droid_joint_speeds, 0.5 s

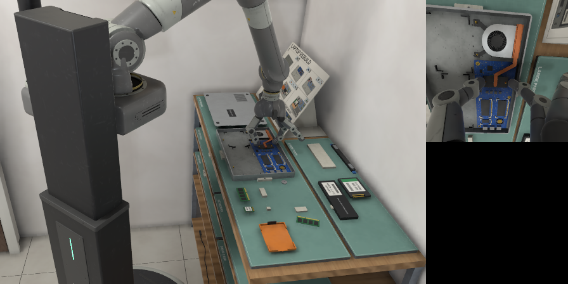R joints 22 57 0 97 -7 28 16, 581 -211 52, 2 -1 -100, 70 -71 2, 49, tips 0 -38 176, 30 126 155, 0 34 178, -30 126 155. Torso joints 924. Base. Camera -670 -773 837, 72 46 -51, 56 -83 5

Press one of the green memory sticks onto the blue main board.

[-0.01, -0.08, 0.00, 0.04, -0.01, 0.05, -0.01, 0.68, 0.000, 0.000, 0.000, 0.000, 0.000, 0.000, 0.000, 0.000, 0.000, 0.000, 0.000, 0.000, 0.000, 0.000, 0.000, 0.000]
